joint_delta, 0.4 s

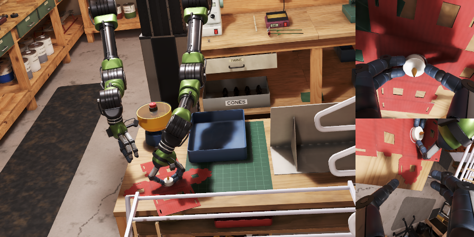R joints -17 39 69 0 -108 -24, 727 19 110, 48 42 -77, 58 50 64, 60, tips 0 -39 145, 12 38 147, -12 38 147. L joints 0 44 45 36 -69 114, 749 158 6, 0 0 -100, 52 -86 0, 30, tips 0 24 129, 12 -23 130, -12 -23 130. Torso joints 630. Base. Camera 2152 609 1078, -85 -23 -48, -19 97 -13

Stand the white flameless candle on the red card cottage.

R500500500500500500501t500500501i500500500m500500500 L500499501500500499509t500505500i500495500m500495500 B500500500
